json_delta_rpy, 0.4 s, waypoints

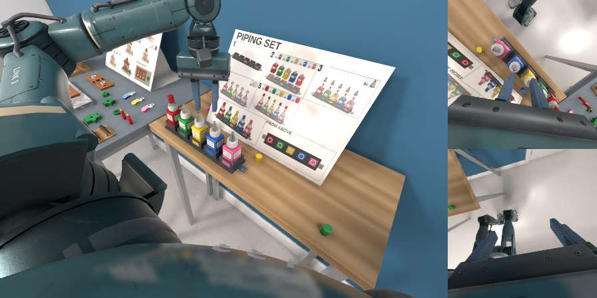R 287 -326 242, 0 0 -100, 0 -100 0, 110. L 373 366 159, -10 -6 -99, -56 83 0, 32. Base. Camera 89 54 432, 52 47 -72, 67 -75 0

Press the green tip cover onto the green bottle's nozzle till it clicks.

{"right": {"position": {"x": 0.3, "y": -0.2, "z": -0.3}}, "left": {"position": {"x": -5.0, "y": -147.5, "z": -17.7}, "rotation": {"roll": 1.0, "pitch": -2.0, "yaw": -0.1}}, "base": {"forward": 0.0, "left": 0.1, "turn_left": 0.0}}
